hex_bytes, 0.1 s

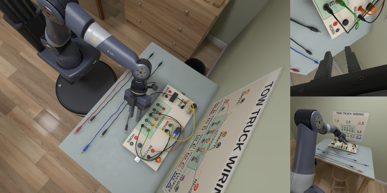R -1 672 122, -11 72 -68, 76 -38 -53, 28. Base. Camera 831, 7 95 31, 100 -7 0

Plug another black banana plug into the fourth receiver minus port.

7E278289D7D57A26BEBE1800800800
